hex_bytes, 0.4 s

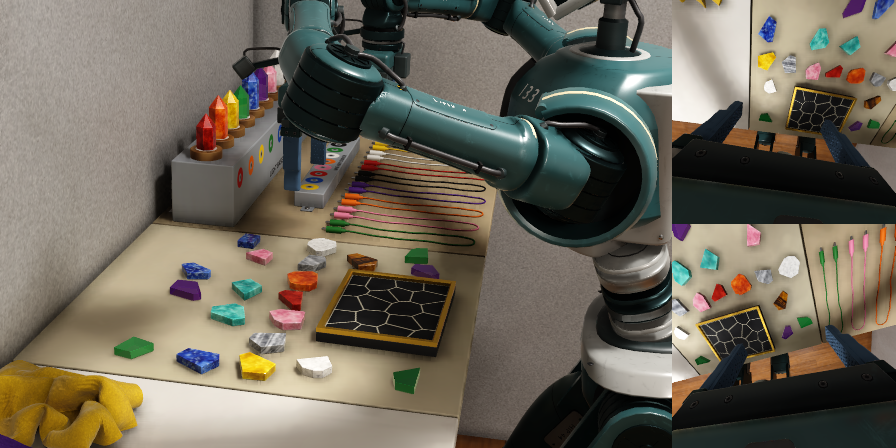R 83 458 1694, 0 100 0, 26 0 96, 110. L -27 436 1365, 0 100 0, 26 0 97, 110. Base. Camera 715, 1 35 94, 100 -3 0

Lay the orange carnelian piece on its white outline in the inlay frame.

85778F8738008018715AC8947D784C80080181D5D1804800800
